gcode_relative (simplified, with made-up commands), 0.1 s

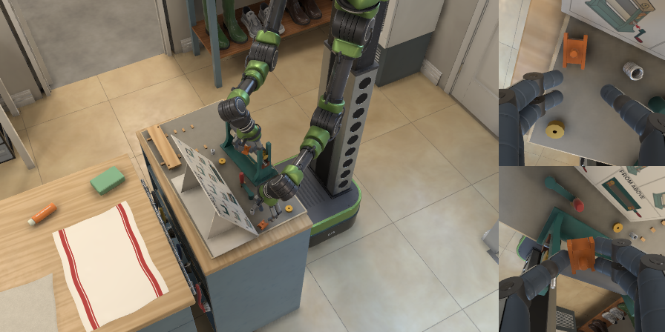R 506 233 1115, 2 -20 -98, 71 -68 15, 21, tips 0 -19 145, 12 19 146, -12 19 146. L 517 415 926, 4 2 -100, 32 -95 -1, 38, tips 0 28 146, 12 -27 147, -12 -27 147. Base. Camera 1028 1337 2571, -27 -55 -79, -89 46 -2

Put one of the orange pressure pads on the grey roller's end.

T1 G91 G1 X-13.5 Y-1.7 Z5.0 A0.2 B0.8 C-6.6 S5.8
T2 G91 G1 X0.0 Y0.0 Z0.0 A0.0 B0.0 C0.0 S38.2
